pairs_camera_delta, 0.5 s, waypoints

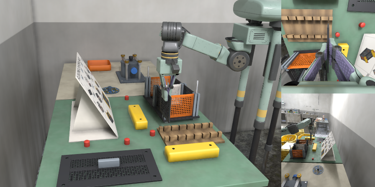R 103 7 1042, -3 94 35, -98 5 -21, 3. Base. Camera 549, 2 -94 -35

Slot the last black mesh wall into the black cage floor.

position x=-17 y=-150 z=+111 rotation rx=+0.3 ry=-1.6 rz=-1.0 grip=-3 | base forward=+0 left=+0 turn_left=+0.0
